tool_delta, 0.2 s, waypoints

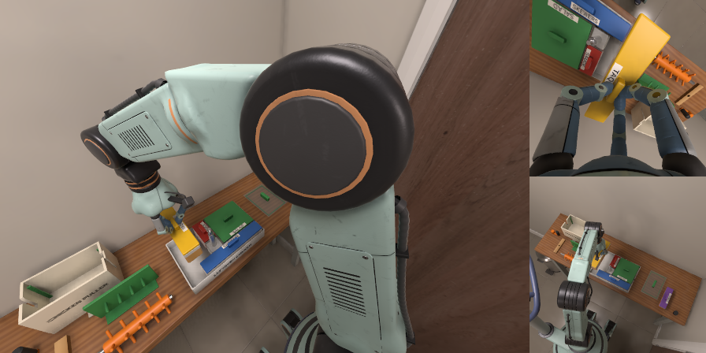R -246 411 290, 3 100 3, -72 4 -69, 6, tips 0 -15 144, 5 7 142, -5 7 141. Base. Head -45 40. Camera 635, 0 65 76, 100 0 0

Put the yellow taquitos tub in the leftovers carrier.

R500518501499499500502t500522487i481486484m518486485 B500500500
